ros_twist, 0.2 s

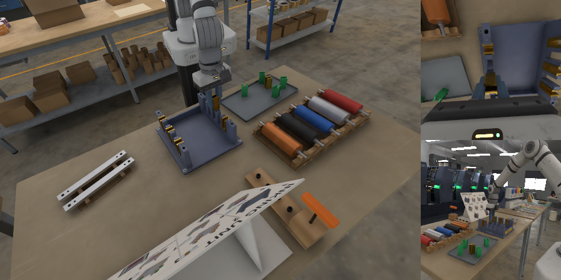R 625 -97 116, -1 0 -100, 19 -98 0, 22. Base. Camera 1176 -272 552, -66 17 -73, 35 93 -9

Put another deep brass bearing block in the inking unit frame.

twist: {linear: {x: 0.001, y: 0.001, z: -0.063}, angular: {x: 0.00, y: 0.00, z: 0.00}}
gripper: {position: 0.000}
cmd_vel: {linear: {x: 0.000, y: 0.000}, angular: {z: 0.00}}
